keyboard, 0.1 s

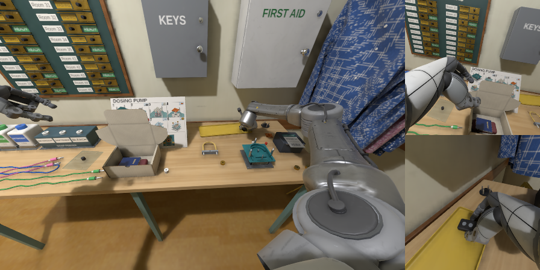R 300 538 809, -22 81 55, 94 3 34, 19, tips 14 23 134, 17 70 135, 7 47 80, -11 44 71. L -469 188 372, 58 67 47, 45 22 -87, 26, tips 14 -21 134, 16 -81 135, 7 -47 80, -11 -43 71. Base. Head -28 37. Camera 1359, 0 60 80, 100 0 0

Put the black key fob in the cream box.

R> r1 x15 thumb 0 3 -1 index 0 -2 -2 middle 0 0 -1
